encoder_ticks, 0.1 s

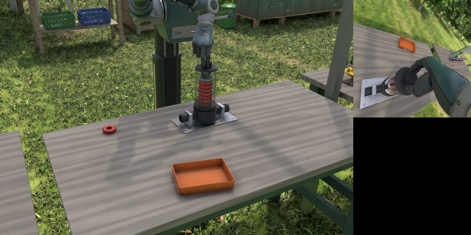R joints 122 19 -108 132 -95 94 -39, 388 -8 264, 0 0 -100, 84 -54 0, 34, tips 16 21 124, 24 71 126, 7 70 125, -10 42 56, -22 42 51. Torso joints 674. Base. Camera 1605 -614 738, -82 32 -47, 37 93 -1
3437,2260,821,3544,970,3119,1604,34,16,21,124,24,71,126,7,70,125,-10,42,56,-22,42,51,674,0,0,2048

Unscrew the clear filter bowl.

3426,2388,818,3633,808,2978,1298,19,15,43,119,23,60,123,6,61,122,-11,43,56,-21,41,52,673,0,0,2048
